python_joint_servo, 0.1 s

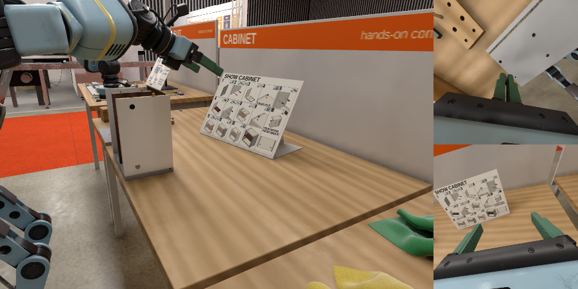R joints 103 77 -73 116 51 -48 47, 594 -386 1082, 86 8 -50, 9 -100 0, 104. L joints 114 55 -110 113 81 -72 5, 445 271 843, 0 0 -100, -82 -57 0, 5. Torso joints 429. Base. Camera 257 -1071 1139, 45 83 -33, 88 -48 1
right.servo_j([1.800, 1.349, -1.282, 2.031, 0.883, -0.846, 0.825])
right.gripper.move(0.104)
left.servo_j([1.986, 0.952, -1.914, 1.973, 1.421, -1.253, 0.079])
left.gripper.move(0.005)
torso.move(0.429)
base.move(0.000, 0.000, 0.000)

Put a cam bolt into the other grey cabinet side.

right.servo_j([1.801, 1.349, -1.281, 2.031, 0.883, -0.847, 0.825])
left.servo_j([1.965, 0.989, -1.942, 2.071, 1.361, -1.230, 0.307])
left.gripper.move(0.000)
